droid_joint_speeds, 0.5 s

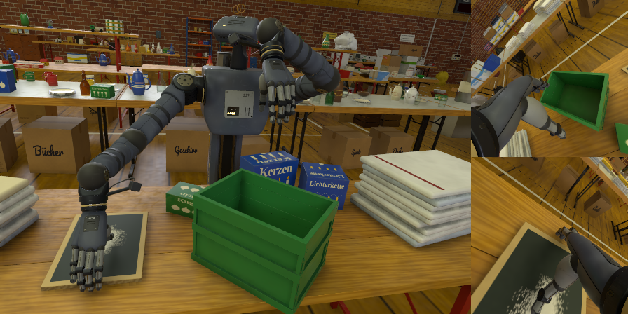R joints 52 36 -23 47 48 -65 -7, 685 -454 12, -10 8 -99, 99 -4 -10, 96, tips 15 -36 106, 21 130 107, 4 130 108, -13 131 104, -31 124 85. L joints 108 4 -72 67 66 -97 59, 610 -41 391, 0 0 -100, -100 0 0, 96, tips 15 12 123, 21 -106 124, 4 -106 125, -13 -107 122, -28 -104 102. Torso joints 610. Camera 1346 -298 571, -90 22 -37, 21 98 7

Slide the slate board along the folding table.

[-0.67, 0.37, 0.21, 0.93, 0.12, -0.12, 0.36, 0.00, 0.000, 0.000, 0.000, 0.000, 0.000, 0.000, 0.000, 0.000, 0.000, 0.000, 0.000, 0.000, 0.000, 0.000, 0.000, 0.00, 0.00, 0.00, 0.00, 0.00, 0.00, 0.00, 0.00, 0.000, 0.000, 0.000, 0.000, 0.000, 0.000, 0.000, 0.000, 0.000, 0.000, 0.000, 0.000, 0.000, 0.000, 0.000, 0.000]
